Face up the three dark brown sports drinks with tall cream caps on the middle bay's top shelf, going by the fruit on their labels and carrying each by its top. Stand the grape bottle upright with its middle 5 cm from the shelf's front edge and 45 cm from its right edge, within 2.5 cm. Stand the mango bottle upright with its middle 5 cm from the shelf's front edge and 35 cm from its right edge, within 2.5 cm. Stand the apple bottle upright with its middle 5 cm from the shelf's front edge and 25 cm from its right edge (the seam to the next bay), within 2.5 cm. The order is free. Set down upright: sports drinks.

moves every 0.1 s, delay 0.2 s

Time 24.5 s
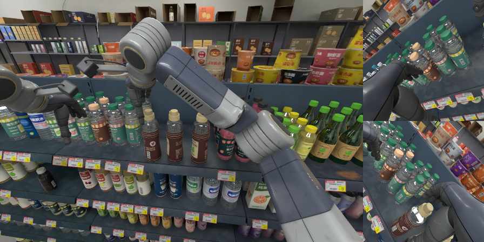C528 R466549356493598519461480590088t515495624i521598626m504598626r488599621l473597606e544548318 L418559349497598521514521403096t515512623i521394624m504394625r487393622l472396602e379561266

hold
hold
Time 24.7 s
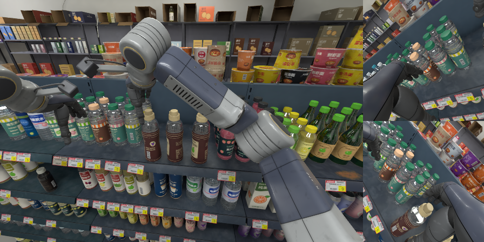C528 R466549356493598519461480590088t515495624i521598626m504598626r488599621l473597606e544548318 L418559349497598520514521403096t515512623i521394624m504394625r487393622l472396602e379561266

hold
hold
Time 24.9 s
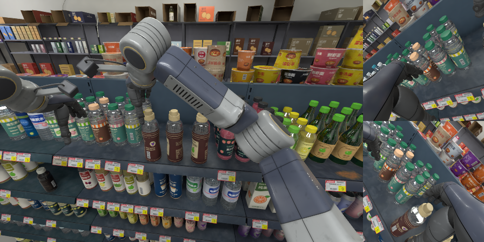C528 R466548356493598519461480590088t515495624i521598626m504598626r488599621l473597606e544548318 L418559349497598520514521403096t515512623i521394624m504394625r487393622l472396602e379561266

hold
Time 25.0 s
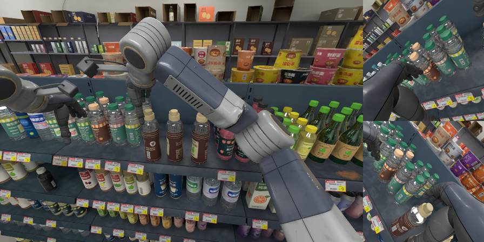C528 R466548356493598519461480590088t515495624i521598626m504598626r488599621l473597606e544548318 L418559349497598521514521403096t515512623i521394624m504394625r487393622l472396602e379561266

hold
hold
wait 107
done
